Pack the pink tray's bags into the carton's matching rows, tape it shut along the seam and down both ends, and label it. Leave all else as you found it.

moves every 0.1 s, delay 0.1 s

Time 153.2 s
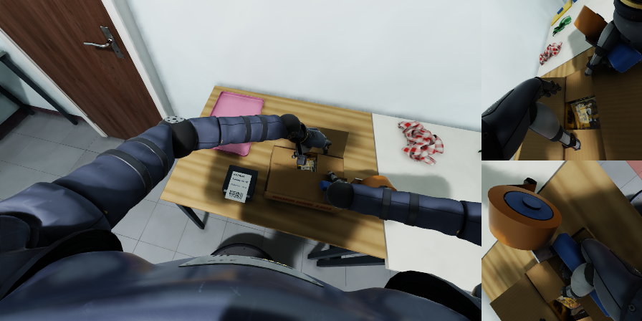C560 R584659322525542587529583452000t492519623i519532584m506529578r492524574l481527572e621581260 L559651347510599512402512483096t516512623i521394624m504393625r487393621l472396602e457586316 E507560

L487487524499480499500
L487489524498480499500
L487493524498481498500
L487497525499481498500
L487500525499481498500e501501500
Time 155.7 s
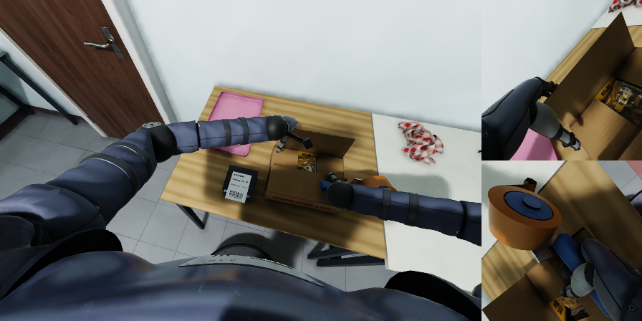C560 R584660322525542587529583452000t492519623i519532584m506529578r492524574l481527572e621582260 L539648360507599510443512419096t515512623i520394624m504393625r487393621l472396602e444591315 E507560

L503502466497514502500
L504509469497514502500
L505516473498514502500
L507523477498515502500i501501500
L508527482498514502500
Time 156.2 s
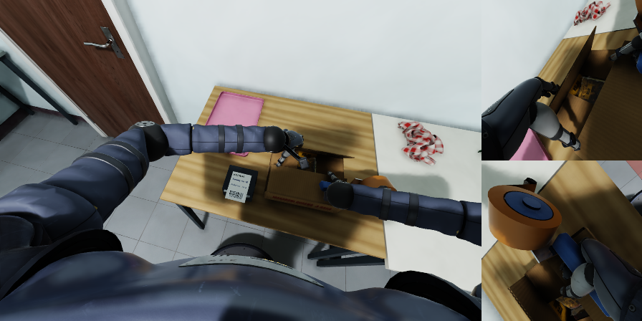C560 R584659322525542587529583452000t492519623i519532584m506529578r492524574l481527572e621582260 L541651343505600505425507434096t515512623i520395625m504393625r487393621l472396602e440591315 E507560

L507527488498511502500
L505526493499508501500i503499500
L503522497i503496499e508503498
L500520498499502501500e506504498
L499513499i502497499e504504497
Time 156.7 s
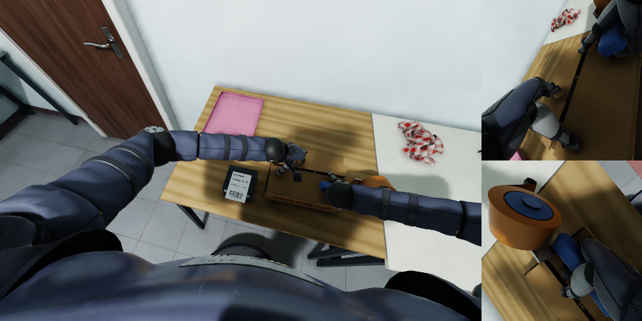C560 R584660323525542587529583452000t492519623i519532584m506529578r492524574l481527572e621582260 L544663337504600502415505448096t513513623i521397625m504393625r487393621l472396602e444593314 E507560

L499508500t503500500i501498499e502503498
L499505500t504500500i499499499
Lm501500500
Lt505500500
Li499496499
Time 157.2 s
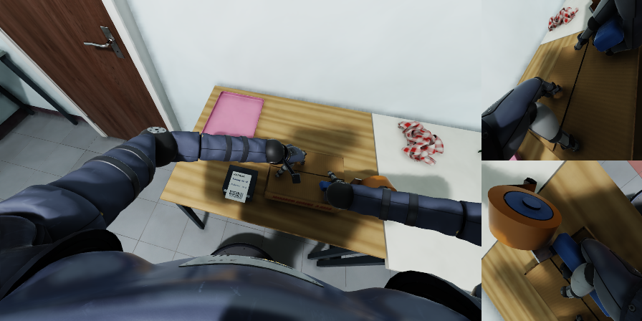C560 R584659323525542587529583452000t492519623i519532584m506529578r492524574l481527572e621582260 L544665337504600502414504449096t513512623i522397625m504393625r487393621l472396602e445593314 E507560

Lt505500501
Lt505499501i499496499m501501501
Li500499500
Li500501500
Lt505499500
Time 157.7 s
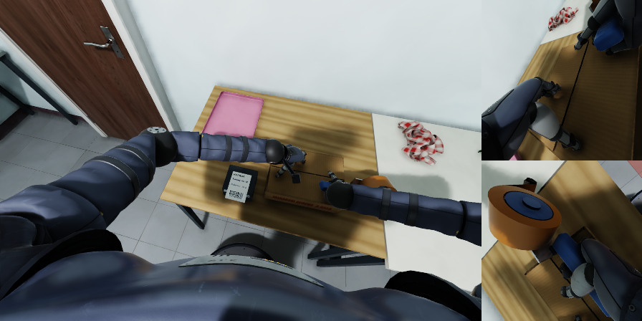C560 R584659323525542587529583452000t492519623i519532584m506529578r492524574l481527572e621582260 L544665337504600502414504449096t515513623i521394624m504393625r487393621l472396602e445593314 E507560

hold
R501496501499500500500
R504487503500501501500 L500505500
R508477505501502503500 Lt503498501
R511469507503503507500 L499505500t502497501
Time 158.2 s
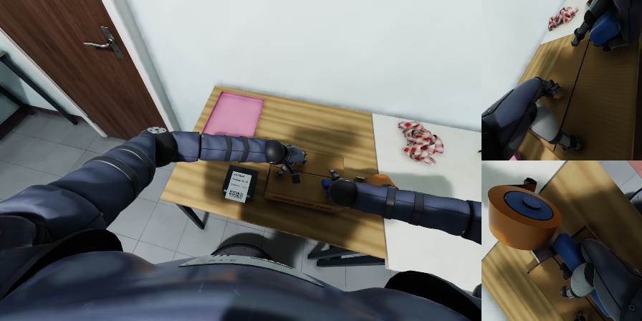C560 R585656323525542587527584452000t492519623i519532584m506529578r492524574l481527572e622580259 L544665337504600502414504449096t517513622i521394624m504394625r487393621l472396602e445593314 E507560

R513468509505504511500 Lt502496501
R514474509506505514500 Lt502495501
R512480509506506515500
R511481509507506515500 Lm501502501
R511481508507505515500 Lt501497501
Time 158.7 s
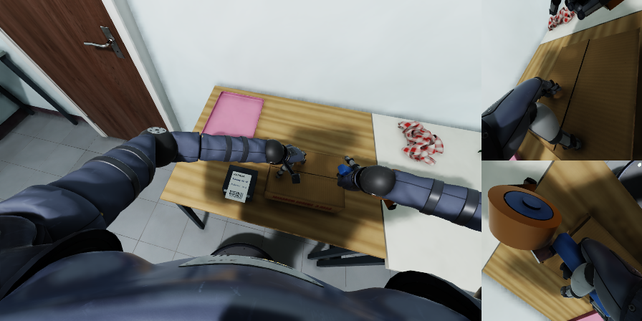C560 R591642328523538590501592461000t492519623i519532584m506529578r492524574l481527572e629569250 L544665337503600502414504449096t517511623i521394624m504393625r487393621l472396602e445593314 E507560

R512482508507505515500 Lt501497500
R512482508507505515500
R512482508506505514500 Lt500497500
R511482508506506514500
R511482508507506515500 Lm501503500
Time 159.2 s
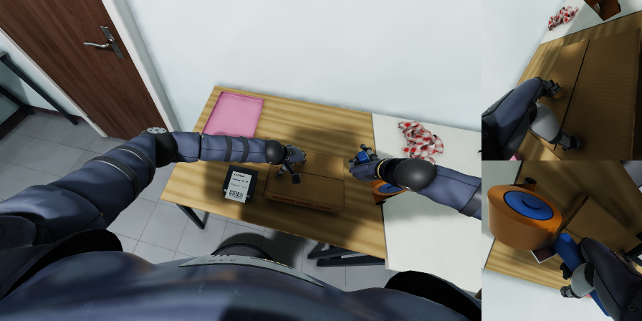C560 R598632332522532592470592475000t492519623i519532584m506529578r492524574l481527572e632560239 L544665337503600502414504449096t517510622i521394624m504393625r487393621l472396602e445593314 E507560

R511482508507505515500
R511482508506505515500
R509484508506505515500 Lt499497501m501503501
R506491507506504515500
R502499505505503513500 Lm501503501
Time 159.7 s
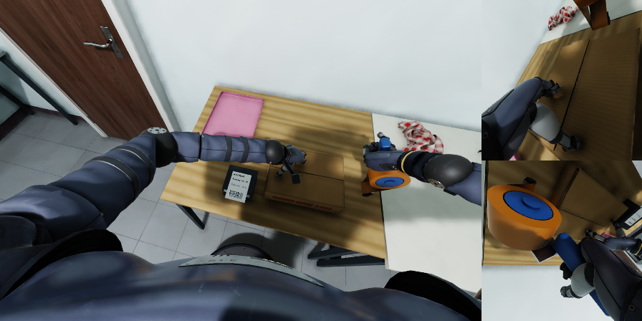C560 R603623337523526594442581491000t492519623i519532584m506529578r492524574l481527572e633554232 L544665337503600502414504449096t516511622i521394624m504393625r487393621l472396602e445593314 E507560

R498507503503502510500 Lt499497500
R496509502501501506500
R497506501 Lm501503501
R499502500499500500500
Lt499498500
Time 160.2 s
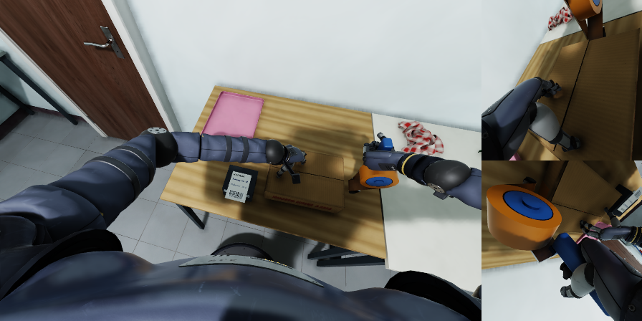C560 R602626338522524595432573497000t492519623i519532584m506529578r492524574l481527572e633555232 L544665337503600502414504449096t516510622i521394624m504393625r487393621l472396602e445593313 E507560

Lt498498501
R499500500499500500500
hold
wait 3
Lm501502501
hold
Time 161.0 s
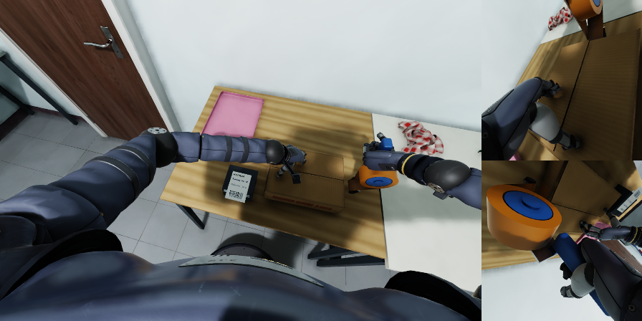C560 R602626338521525595431573497000t492519623i519532584m506529578r492524574l481527572e633555232 L544665337504600502414504449096t515510623i521394624m504394626r487393621l472396602e445593314 E507560

hold
hold
hold
hold
hold
hold
Lm501501500
hold
hold
hold
R499499499
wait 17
Lm502501501
R499500500
R495500500499500501500
R491500500500501502500
R489499501500501502500 Lm501501500
R488499503
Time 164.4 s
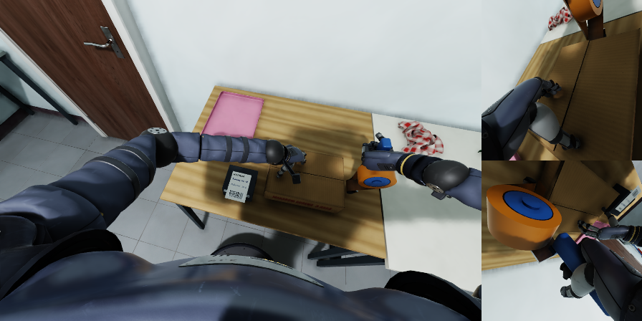C560 R601626338521525595430571497000t492519623i519532584m506529578r492524574l481527572e633555232 L544665337504600502414504449096t515510623i521394624m505394626r487393621l472396602e445593313 E507560

R486500504499500501500 Lm500501500
R484500504500500502500
R483500504500500502500
R483500504500500503500
R488499503
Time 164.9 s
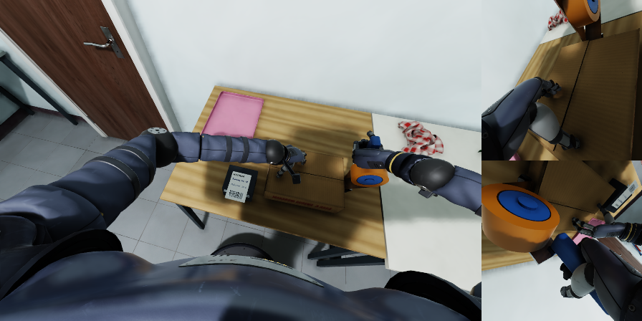C560 R594626340521524595428569498000t492519622i519531583m506529578r492524574l481528573e633559235 L544665337503600501414504449096t515510623i521394624m504394625r487393621l472396602e445593314 E507560

hold
R497499500499500501500
Lm500501501
Lt500498500
hold
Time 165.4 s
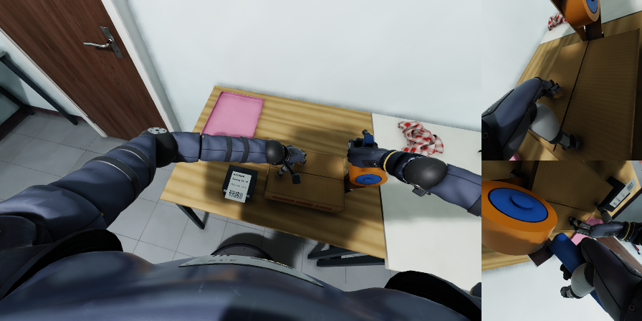C560 R591626341520524595427569498000t491519622i519531583m506529578r492524574l481528573e632560236 L544665337503600502414504449096t515510623i521394624m504394625r487393621l472396602e445593314 E507560

R499500500
Lt500497501
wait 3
Lt500498500
hold
hold
R495500501 Lt500497501m500501500
R491501502
R491501502
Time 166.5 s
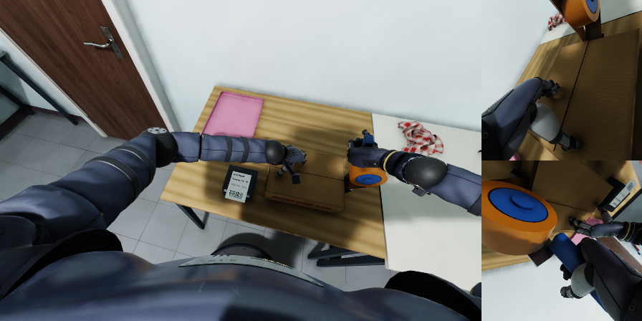C560 R590626341520524595427569498000t491519622i519531583m506529578r492524574l481528573e632560237 L544665337503600502414504449096t515510623i521394624m504393626r487393621l472396602e445593314 E507560

Lt501497501
hold
R498500499 Lt501498500
hold
Lm499501500
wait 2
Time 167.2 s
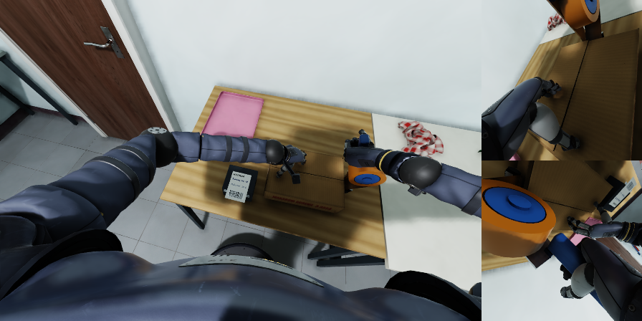C560 R589626342520524595427569498000t491518622i519531583m506529578r492524574l481528573e632561237 L544665337503600501414504449096t515510622i521394624m504393625r487393621l472396602e445593314 E507560

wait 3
Lm500502501
hold
R497500500
R492501501
R490501502
R493501501
hold
hold
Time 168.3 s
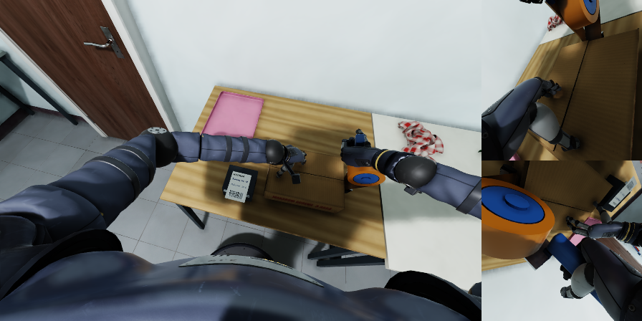C560 R586627342520524595428569498000t491518622i519531583m506529578r492524574l481528573e632563238 L544665337504600501414504449096t515510622i521394624m504394625r487393621l472396602e445593314 E507560

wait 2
Lm500502501
hold
Lt502498500
Lt502498501
hold
R496500500
R492501501e499502505
R489502501e499503506
R492501501e499502504
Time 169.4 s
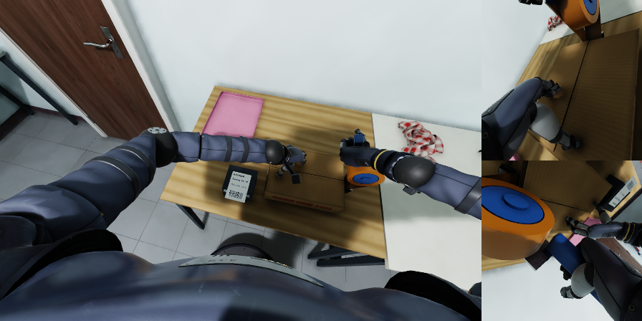C560 R585627342520524595428569498000t491518622i519531583m506529578r492524574l481528573e632563239 L544665337504600502414504449096t515510623i521394624m504394626r487393621l472396602e445593314 E507560

Re500500501
Rm500499493 Lm500501500
Rm500499492
Lt501498500
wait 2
Lt501497501m499501501
hold
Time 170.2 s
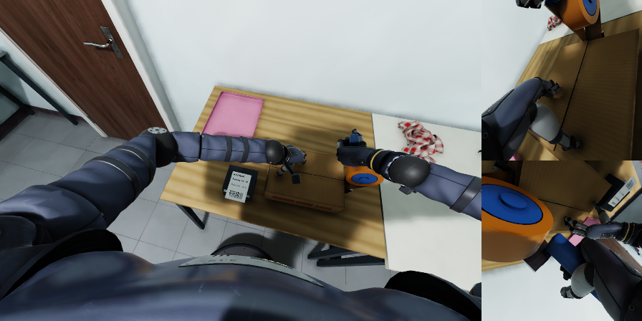C560 R584627343520524595427569498000t491518622i519531583m506529577r492524574l481528573e631564240 L544665337503600501414504449096t515510623i521394624m504394625r487393621l472396602e445593314 E507560

hold
hold
hold
hold
Lt501498500m500501500
hold
hold
hold
hold
Lt502498501
hold
hold
hold
hold
hold
Lt501498500
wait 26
Lm500502501
hold
hold
hold
hold
hold
hold
hold
hold
hold
hold
Lm499502500
hold
hold
hold
hold
hold
hold
Lm500502501
hold
hold
hold
Lt502497501
hold
hold
hold
hold
hold
R504497497500499505500
